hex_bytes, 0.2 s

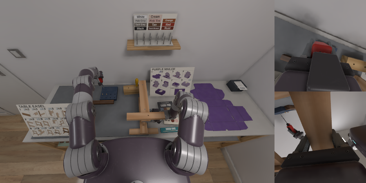R 47 768 341, -100 0 -4, 4 -6 -100, 70. L -357 713 704, -14 82 55, 97 1 24, 46. Base. Head -1 53. Camera 925, 0 80 60, 100 0 0

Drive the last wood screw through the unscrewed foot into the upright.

8008008008008008005D27F78008148008008009D6800800800800800
